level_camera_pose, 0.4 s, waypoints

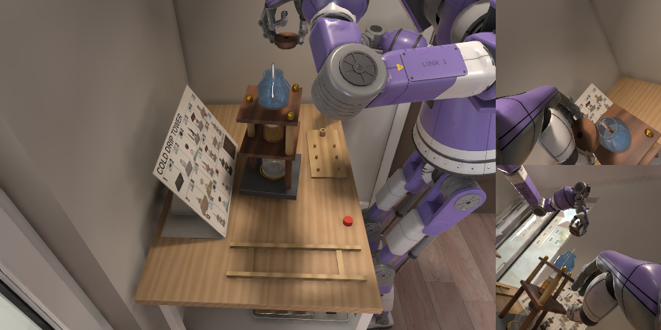R 257 556 1044, -61 62 -49, -48 -78 -40, 25, tips 15 27 125, 24 67 126, 7 66 125, -10 40 66. L 69 326 784, 1 100 -1, 90 -1 -43, 50, tips 16 -11 124, 24 -78 125, 6 -76 125, -10 -42 59. Base. Camera 827, -4 68 73, 100 5 0
R564639511439562451452422460025t500500500i500500500m500500500r500500500 L517581446501600499590499457050t500500500i500500500m500500500r500500500 B500500500

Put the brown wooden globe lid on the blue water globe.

R564639511439562451452422460024t500501500 L511582457500600500590500457036t500494499i500504500m500503499r500500501
